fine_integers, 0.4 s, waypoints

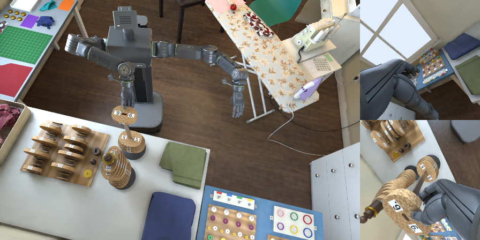R 566 32 517, 99 5 -15, -15 -6 -99, 17, tips 12 24 104, 17 54 106, 4 54 105, -11 54 102, -23 51 92. L 505 629 449, 21 1 -98, -98 -5 -21, 81, tips 13 10 103, 18 -89 104, 3 -90 105, -11 -90 102, -24 -88 86. Base. Camera 1107 235 1569, -42 7 -90, 0 100 8
56587,3183,51724,-13838,12504,-11310,1697,1243,2431,10431,1724,5385,10555,375,5390,10500,-1076,5381,10188,-2304,5068,9180,50455,62893,44924,-21572,20580,-2221,8060,1265,1034,10330,1774,-8904,10425,333,-8954,10524,-1054,-9010,10210,-2367,-8788,8574,0,0,0

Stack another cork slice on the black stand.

58063,2794,36079,-13892,12509,-11314,233,1243,4431,9731,1677,4279,10220,331,4832,10309,-1045,5079,10092,-2318,5134,9182,50409,62889,44944,-21570,20581,-2227,8060,1265,1034,10330,1774,-8904,10425,333,-8954,10524,-1054,-9010,10210,-2367,-8788,8574,0,-3,0
